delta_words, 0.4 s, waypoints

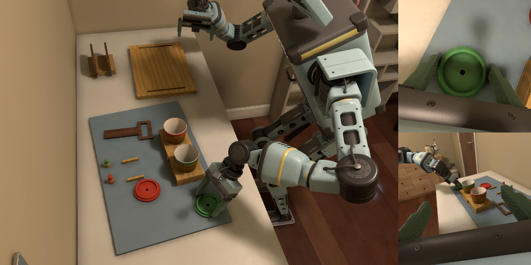R 23 737 1193, -4 7 -100, -100 -7 4, 110. L 75 971 611, -46 84 -30, -54 1 84, 81. Base. Camera 1006, 4 73 68, 100 -5 0

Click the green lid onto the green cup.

L right 0 close 11 B500500500
